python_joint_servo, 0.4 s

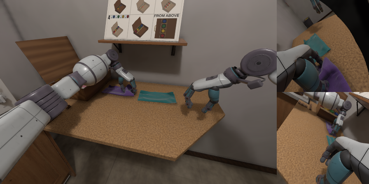R joints 110 60 -65 113 96 -69 -11, 680 -183 1007, 0 0 -100, 46 89 0, 40, tips 21 28 153, 30 88 155, 6 88 154. L joints 109 29 -59 52 101 -92 -77, 907 208 920, 3 1 -100, 13 99 1, 38, tips 22 -34 153, 30 -111 154, 6 -74 155. Torso joints 355. Base. Head 10 32. Camera 247 15 1328, 84 14 -52, 17 -99 0
right.servo_j([1.921, 1.040, -1.142, 1.967, 1.681, -1.197, -0.198])
right.gripper.move(0.040)
right.move_thumb(0.021, 0.028, 0.153)
right.move_index(0.030, 0.088, 0.155)
right.move_middle(0.006, 0.088, 0.154)
left.servo_j([1.901, 0.509, -1.032, 0.909, 1.764, -1.603, -1.339])
left.gripper.move(0.038)
left.move_thumb(0.022, -0.034, 0.153)
left.move_index(0.030, -0.111, 0.154)
left.move_middle(0.006, -0.074, 0.155)
torso.move(0.355)
base.move(0.000, 0.000, 0.000)
head.move(0.170, 0.551)

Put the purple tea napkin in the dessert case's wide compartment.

right.servo_j([1.922, 1.038, -1.143, 1.965, 1.680, -1.198, -0.198])
right.move_index(0.030, 0.088, 0.154)
left.servo_j([1.904, 0.509, -1.038, 0.896, 1.753, -1.610, -1.348])
left.gripper.move(0.031)
left.move_thumb(0.022, -0.037, 0.153)
left.move_index(0.030, -0.108, 0.155)
left.move_middle(0.006, -0.066, 0.154)
head.move(0.168, 0.550)
